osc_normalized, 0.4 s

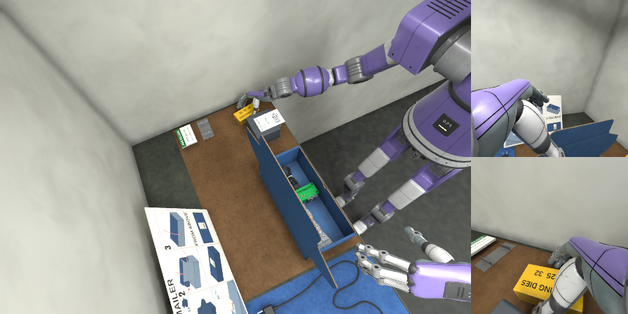R 397 -578 31, 64 9 -77, 7 -100 -5, 77, tips 15 1 125, 21 93 126, 4 94 125, -12 93 122. L 496 131 475, -2 -77 -64, -95 21 -22, 96, tips 15 12 123, 21 -106 124, 4 -106 125, -13 -107 122. Base. Camera 737 78 1020, -16 -43 -89, -84 52 -10

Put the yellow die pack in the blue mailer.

[0.002, 0.001, -0.002, 0.000, 0.000, 0.000, -0.43, -0.001, 0.027, 0.000, 0.000, -0.026, 0.000, 0.000, -0.033, 0.000, 0.000, -0.026, 0.000, 0.000, 0.000, 0.000, 0.000, 0.000, 0.000, -1.00, 0.000, 0.000, 0.000, 0.000, 0.000, 0.000, 0.000, 0.000, 0.000, 0.000, 0.000, 0.000, 0.000, 0.000, 0.000]
